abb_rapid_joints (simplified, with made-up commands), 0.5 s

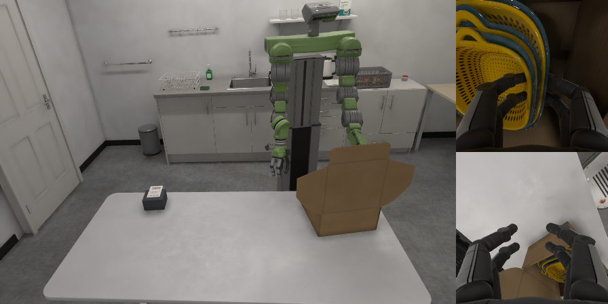R joints 15 -21 54 82 132 131 -18, 476 -303 251, 20 -5 -98, -70 70 -18, 47, tips 18 -31 147, 18 31 147, -18 31 147, -18 -31 146. L joints -12 23 24 33 37 -92 -53, 584 51 94, 2 -17 -99, 1 99 -17, 20, tips 18 23 146, 18 -13 140, -18 -14 142, -18 22 147. Torso joints 837. Base. Camera 1770 -675 1102, -88 7 -47, 12 99 -6
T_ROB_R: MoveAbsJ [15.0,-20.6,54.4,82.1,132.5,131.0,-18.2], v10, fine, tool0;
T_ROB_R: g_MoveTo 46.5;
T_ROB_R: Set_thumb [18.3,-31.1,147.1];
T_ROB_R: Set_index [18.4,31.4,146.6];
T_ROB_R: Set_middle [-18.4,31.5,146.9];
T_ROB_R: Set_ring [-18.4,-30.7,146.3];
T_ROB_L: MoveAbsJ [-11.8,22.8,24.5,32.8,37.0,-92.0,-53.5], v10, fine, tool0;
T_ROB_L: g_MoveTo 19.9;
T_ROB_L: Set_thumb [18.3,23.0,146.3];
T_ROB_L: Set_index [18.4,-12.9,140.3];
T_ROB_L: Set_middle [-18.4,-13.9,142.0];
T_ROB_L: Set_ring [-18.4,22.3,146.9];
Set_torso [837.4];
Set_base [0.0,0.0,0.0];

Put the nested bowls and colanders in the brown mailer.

T_ROB_R: MoveAbsJ [16.3,-19.9,66.6,75.9,126.5,143.8,-34.1], v150, fine, tool0;
T_ROB_R: g_MoveTo 52.3;
T_ROB_R: Set_thumb [18.3,-34.1,146.1];
T_ROB_R: Set_index [18.4,34.4,146.6];
T_ROB_R: Set_middle [-18.4,33.8,146.8];
T_ROB_R: Set_ring [-18.4,-33.6,146.3];
T_ROB_L: MoveAbsJ [-12.4,23.2,24.2,32.6,35.8,-91.7,-52.8], v10, fine, tool0;
T_ROB_L: g_MoveTo 22.8;
T_ROB_L: Set_thumb [18.3,24.1,146.3];
T_ROB_L: Set_index [18.4,-14.0,140.4];
T_ROB_L: Set_middle [-18.4,-15.1,142.3];
T_ROB_L: Set_ring [-18.4,23.5,146.9];
